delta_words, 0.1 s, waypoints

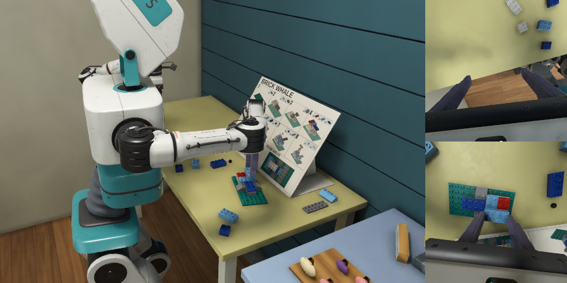R 161 722 1186, 0 100 1, -16 -1 99, 56. L -243 596 1472, 0 100 0, 33 0 -94, 128. Base. Camera 1569, 1 45 89, 100 -1 0

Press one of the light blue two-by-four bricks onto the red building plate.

R down 1 ccw 1 close 10 L right 0 B500500500
